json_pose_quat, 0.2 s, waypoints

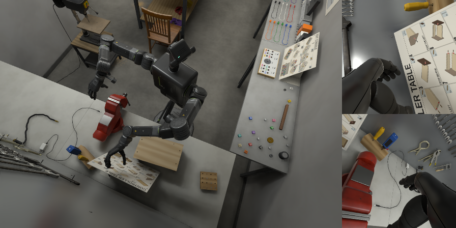R 403 -329 332, 0 -17 -99, 100 0 0, 96, tips 15 -12 123, 21 105 124, 4 106 125, -13 107 121, -28 104 102. L 663 107 297, 59 60 -54, -73 69 -4, 72, tips 15 -4 124, 21 -91 125, 4 -90 125, -13 -91 122, -27 -92 108. Base. Camera 563 460 1380, -31 -27 -91, -64 77 -1
{"right": {"position": [0.403, -0.329, 0.332], "rotation": [0.061, 0.704, 0.705, -0.061], "gripper": 0.096, "thumb": [0.015, -0.012, 0.123], "index": [0.021, 0.105, 0.124], "middle": [0.004, 0.106, 0.125], "ring": [-0.013, 0.107, 0.121], "little": [-0.028, 0.104, 0.102]}, "left": {"position": [0.663, 0.107, 0.297], "rotation": [0.449, -0.357, 0.801, 0.174], "gripper": 0.072, "thumb": [0.015, -0.004, 0.124], "index": [0.021, -0.091, 0.125], "middle": [0.004, -0.090, 0.125], "ring": [-0.013, -0.091, 0.122], "little": [-0.027, -0.092, 0.108]}, "base": [0.000, 0.000, 0.000]}

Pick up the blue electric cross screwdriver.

{"right": {"position": [0.402, -0.329, 0.332], "rotation": [0.058, 0.708, 0.702, -0.060], "thumb": [0.016, -0.012, 0.123], "ring": [-0.013, 0.107, 0.122], "little": [-0.028, 0.106, 0.101]}, "left": {"position": [0.662, 0.107, 0.297], "rotation": [0.448, -0.361, 0.799, 0.173], "gripper": 0.071, "ring": [-0.013, -0.092, 0.122]}, "base": [0.021, -0.008, -0.117]}
